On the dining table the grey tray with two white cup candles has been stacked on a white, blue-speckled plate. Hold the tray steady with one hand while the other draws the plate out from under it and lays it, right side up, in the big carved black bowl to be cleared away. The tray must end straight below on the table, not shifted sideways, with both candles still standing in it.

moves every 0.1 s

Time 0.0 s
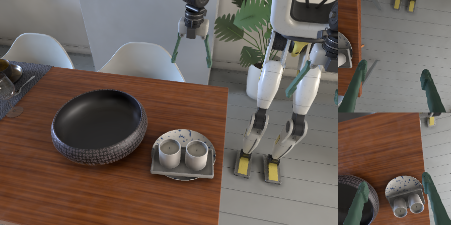C543 R518637463500600500597500476124e486519515 L608631404500600500597500476124e677539409

hold
R500503500 L500503500
R500509501501500500500e500504496 L500510501501500500500e500509497
R500516502e500511495 L500521502502500499500e499520493
R500522501e498520497 L502536504504500499500e498535490
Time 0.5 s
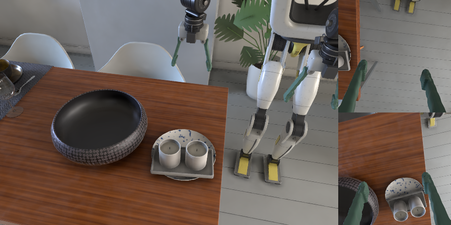C543 R518643464500600501597500476124e486522513 L608638405501600502597500476124e676543407

R500525500500500500500e498522497 L502547506505500499500e498543491
R500525500e498521496 L502549508505500499500e497543493
R500521500e498521498 L502541508504500499500e497538494
R500518499e498520500 L501533507503500499500e498533495
R500517500e498520501 L501531506503500499500e499530495
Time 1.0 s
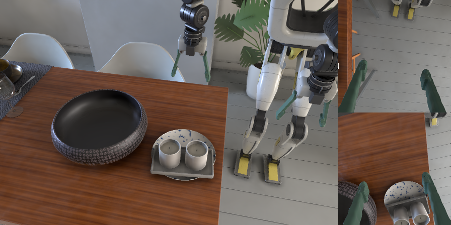C543 R518653464500600501597500476124e485533512 L609658409502599510597500476124e675564404

R500520500e498521500 L502535507504500499500e499533495
R500521500e499522500 L502534506503500499500e500533495
R500521500e499522501 L501532505503500500500e500533496
R500520499e499521501 L501531505503500500500e500531496
R500520499e499521500 L502531506503500499500e499531497
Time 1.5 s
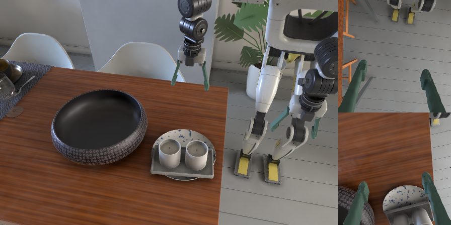C543 R518664464500600501597500476124e484545512 L609676412504599516597500476124e675582401

R500522500e499521500 L502532507502500499500e499531498
R500521499499500500500e499521500 L501529506502500500500e499530498
R500518499e499517500 L501524504502500500500e500525498
R500513499e500513500 L501519502e499519498
R500509500e501511502 L501513502501500500500e499515497
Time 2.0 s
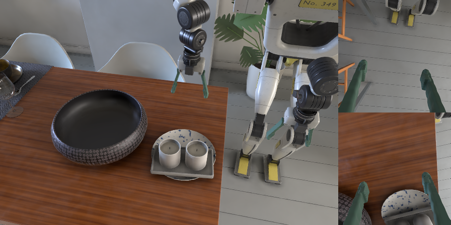C543 R518675463500600500597500476124e484554512 L610691415505598520597500476124e675596400

hold
hold
hold
R500501500
hold
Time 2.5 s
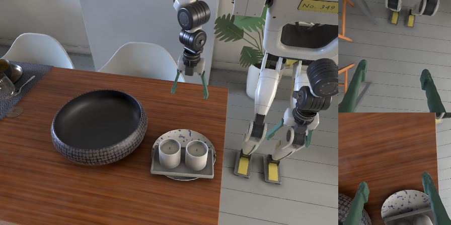C543 R518675463500600500597500476124e484556513 L610691415504598520597500476124e675598399

R500501500500495500460 L500501500500505501460e499495499
R500500500500478500460 L500501500501521504460e497485499
R500500500500462500460 L500500500502536507460
R500500500500455500460 L499499500502542508500e500494501
R500501500500455500460 L500500500502542509460
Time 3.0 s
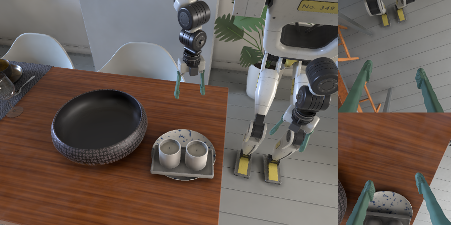C543 R518675463500600500595500530090e484556512 L610691415505598520572510432095e674593399

R500500500500455500500 L500501500502542509460e501502500
R500500500500455500500 L500500500502542509460e500503500
R499500497500457500500 L500501501502542508460
R497498482500468500500 L500501500502542508460e500500500
R495494465500481500500 L499500500502542509462e499502500
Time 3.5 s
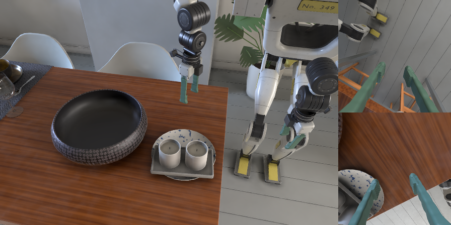C543 R517675458500600500553500585070e485553509 L610692415505598520502520402037e674593399

R495492456500488500500 L500500499503542509500
R496492454499489500500 L500500498503542509500e500500500
R495493455499489500500 L498501500500538509500
R493492452499488500500 L490501503494525510500
R493491448500487500500 L482500503490513512500
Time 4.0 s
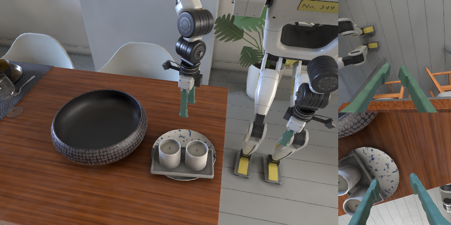C543 R515670433500600500534500594070e493546489 L607692415499599515442512420020e675593399

R493491447500486500500 L479501504489507514500
R494492447499487501500e516502466 L479501504489506514500
R494495450499488501500e509515470 L479501504489506514500
R494499454499490500500e507520472 L478500504489506514500
R494506460499492500500e507522473 L478500504489506514500
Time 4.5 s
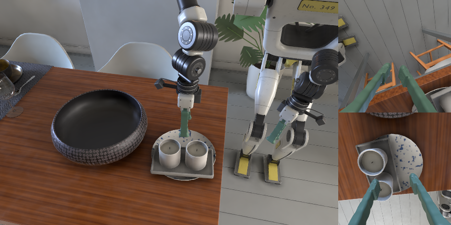C543 R512668407500600500512500599070e501549471 L596692417475597495434480428020e680594397

R495513465499494500500e506526475 L479500504489506514500
R496521471e506527477 L479500504489506514500
R497523478e506523481 L479500504489506514500
R498514488499500501500 L478500504489506514500
L479500505489506514500
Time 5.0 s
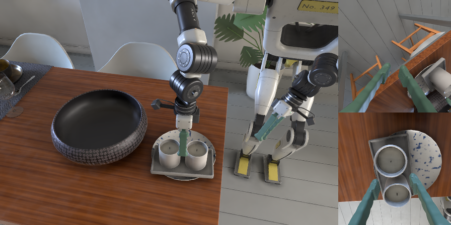C543 R510676395500600500508500600070e505561459 L584692419451585481435450443020e682599397

L480499505489506514500
R500499501 L480499505489507514500
L479500504489507514500
L479499504489506514500
L480499505490506514500e505516502
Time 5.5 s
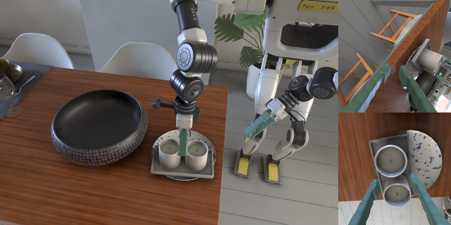C543 R510676396500600500508500600070e505560460 L573692421430566472445425462020e685608397

L481499505490506513500e503518504
L482499504490506513500e499518506
L481499504490506513500e493517508
L479502503491505512500e491521511
L477504501492505511500e491526514
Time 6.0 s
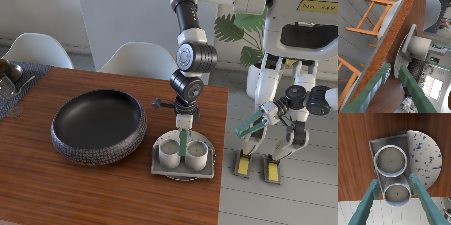C543 R510676396500600500508500600070e505560460 L563692423416545470459411481020e683617401

L474506500493504509500e493533517
L473510497494503507500e496537519
L471514495496502505500e496538522
L470517493e496536524
L479514494e497525518
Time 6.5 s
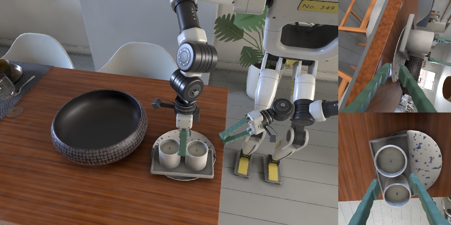C543 R510676396500600500508500600070e504560460 L548699421411535470467406489020e680635411

L491507497
hold
hold
R500512498e498513497
R499524497e498523494 L499500499
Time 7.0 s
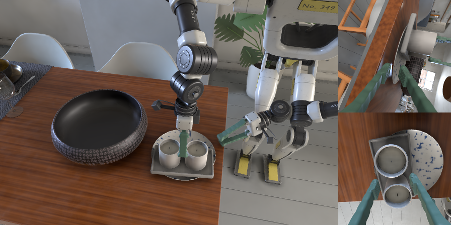C543 R510679395500600500508500600070e504562459 L548699420411535471467406489020e680638413

R498532498e498524494 L493503497
R499533499 L486505494
R499531500 L483505493
R499528501 L485503493
R500522500 L487502495
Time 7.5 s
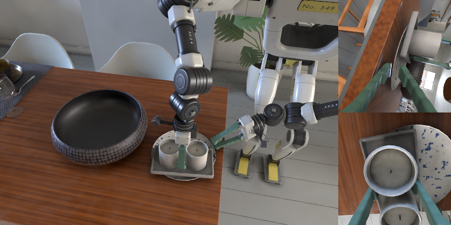C543 R510694395500600500508500600070e505573456 L541701417411535471467406489020e675639416

R500516500500500500527 L488501496
R501509499 L489500497
R502504500 L490500497
L494500497
hold
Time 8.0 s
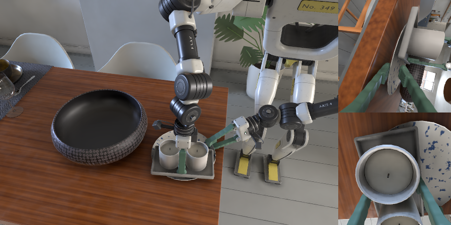C543 R510698394500600500508500600086e506576454 L536701416411535471467406489020e671639419

L500500500
L500500500500500500480
L500501500
hold
R500502500500500500500
